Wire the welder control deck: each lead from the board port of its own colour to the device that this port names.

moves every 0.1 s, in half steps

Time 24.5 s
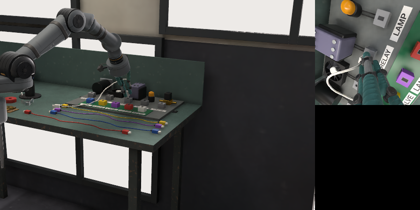C516 R465619706519587545561525425017e416529633

R504508505
R503506504500496500500
R499506502500490500500
R498506499
R497508496500500500500
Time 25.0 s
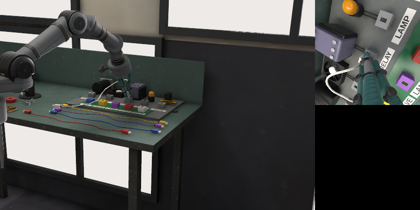C516 R466620706517587546564525428017e418531632

R497508496499510502500
R499508497499518502500
R500510500497514501500
R500510500497504501500
R500514500497496501500
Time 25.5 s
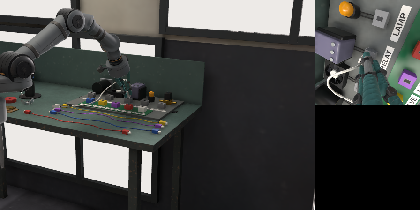C516 R466621706522587544558525423017e416530634

R500516500499492502500
hold
R500514500497498501500
hold
hold
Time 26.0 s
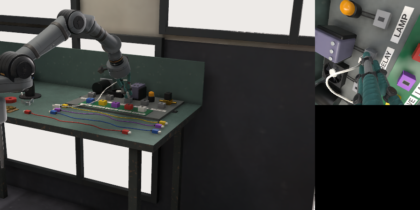C516 R466621706520587545561525425017e417530633

R500520500
R500526500
R500530500496496503500
R502534501496494503500
R500534500496502503500
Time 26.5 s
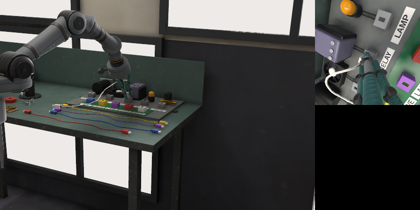C516 R466621706519586547563526427017e418531633

R499536502496510503500
R499536502494502504500
R502534501494492504500
R500530500495496504500
R500528500494506504500
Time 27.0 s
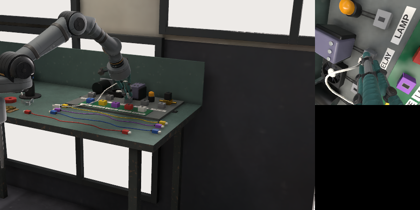C516 R466623706519586547563526426017e418532633

R498518499
R498508499496500503500
R499500497
R499496497
hold
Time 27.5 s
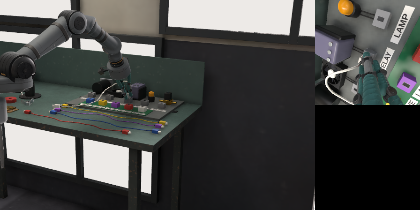C516 R466623706520587545561525425017e417531633

hold
R498498499
R500500500499500502510
hold
hold
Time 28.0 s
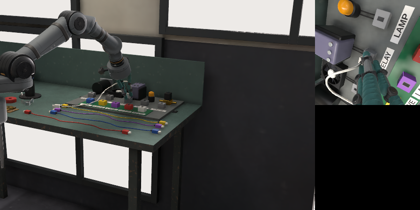C516 R466622706519587545561525425022e417531634

hold
R499498497
R496482491
R494462486
R489438477
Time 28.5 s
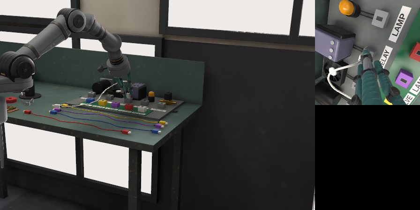C516 R465618705519587545561525425027e416528632

R485422468
R483410462
R481408463498502504500
R474422467497508514500
R468442475495514527500
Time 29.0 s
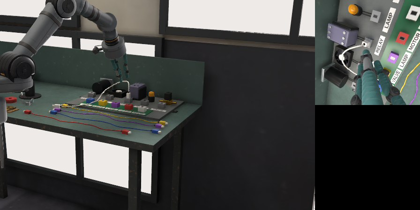C516 R461598697518588545560526424027e410514621

R463460481494516533500
R457474487493516535500
R453484491493518535500
R450492492492518534500
R447498493490518533500
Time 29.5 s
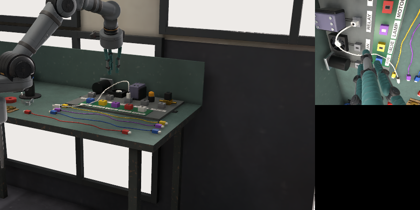C516 R448589692495592538535537414027e410514622

R449500494488518532500
R448502496488518532500
R448502496486518531500
R448502496485518530500
R448502496485518530500
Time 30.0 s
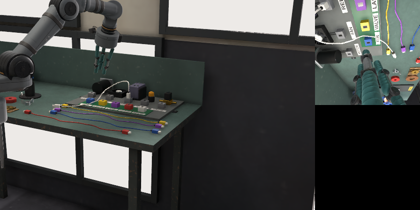C516 R434589691474592530508533406027e411518627

R448502496484518528500
R448502496484516528500
R448500496481516528500
R449502494479516528533
R448502496479516528500
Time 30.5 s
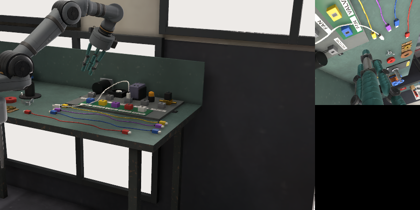C516 R421589690457588522488518402027e412522632

R448502496477516527500
R448502496476514526500
R448506496476514526500
R448512496476514526500
R451518495475514523500
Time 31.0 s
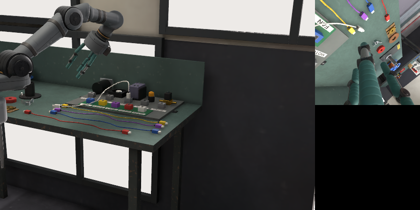C516 R407590689439578511472492404060e413528638

R457530496473512522500
R465542498473512522500
R474564498477510518500
R481582497485506512500
R487586498492502507500
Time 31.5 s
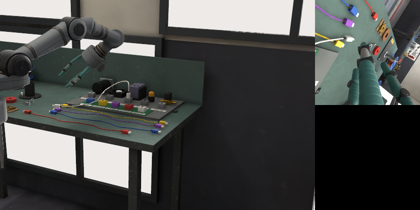C516 R397605688425566501467463413060e415540645

R493582501
R497568501
R498548499
R500526500
hold
